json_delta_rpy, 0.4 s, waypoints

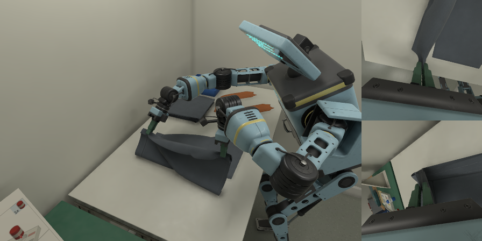R 767 24 119, 47 46 -75, -30 -72 -63, 7. L 432 254 191, 1 3 -100, -39 -92 -3, 4. Base. Camera 545 1013 839, 6 -83 -55, -100 -5 -2

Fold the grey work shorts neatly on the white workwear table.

{"right": {"position": {"x": -7.9, "y": -24.1, "z": -11.1}, "rotation": {"roll": 2.7, "pitch": -1.1, "yaw": -0.1}, "grip": 0.07}, "left": {"position": {"x": -18.8, "y": -49.0, "z": -2.4}, "rotation": {"roll": 4.1, "pitch": -1.7, "yaw": -0.1}, "grip": 0.00}, "base": {"forward": 0.0, "left": -0.1, "turn_left": 0.0}}
